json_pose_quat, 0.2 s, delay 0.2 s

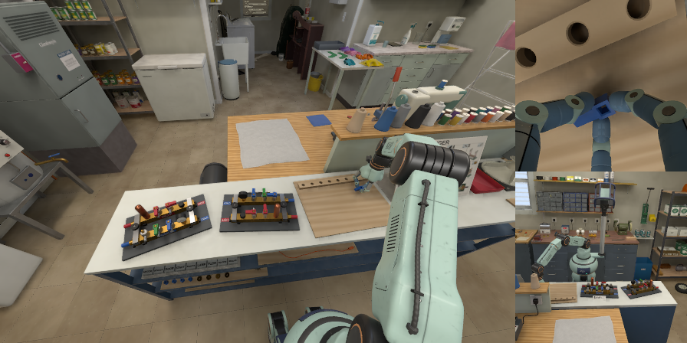R 523 -370 32, 0 0 -100, -76 -65 0, 17, tips 0 -16 146, 15 8 146, -14 9 146. Base. Head -6 47. Camera 52 201 715, 68 -7 -73, -11 -99 0
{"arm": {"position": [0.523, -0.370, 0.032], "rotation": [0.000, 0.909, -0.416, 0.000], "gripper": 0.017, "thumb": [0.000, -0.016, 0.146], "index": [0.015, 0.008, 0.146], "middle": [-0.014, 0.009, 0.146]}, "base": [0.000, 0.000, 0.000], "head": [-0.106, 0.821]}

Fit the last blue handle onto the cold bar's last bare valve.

{"arm": {"position": [0.519, -0.349, 0.111], "rotation": [0.000, 0.920, -0.393, 0.001], "gripper": 0.002, "thumb": [0.000, -0.011, 0.145], "index": [0.009, 0.005, 0.143], "middle": [-0.007, 0.005, 0.143]}, "head": [-0.108, 0.821]}
